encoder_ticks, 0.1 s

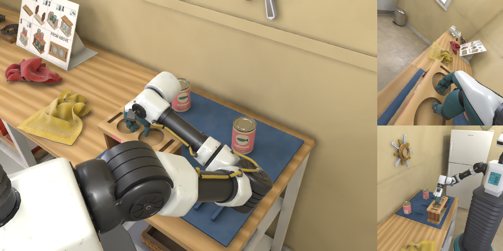R joints 2 50 126 52 -76 4, 429 -323 167, 2 -1 -100, 92 40 1, 31, tips 15 25 124, 24 71 125, 7 71 125, -10 41 59, -22 41 54. Torso joints 432. Base. Camera -340 -112 894, 66 -32 -68, -47 -88 -3
2070,2614,3478,2639,1179,2099,31,15,25,124,24,71,125,7,71,125,-10,41,59,-22,41,54,432,0,0,2048

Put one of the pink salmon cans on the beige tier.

2075,2622,3480,2646,1178,2107,41,15,14,124,24,80,125,7,80,125,-10,41,63,-21,40,57,432,0,0,2048
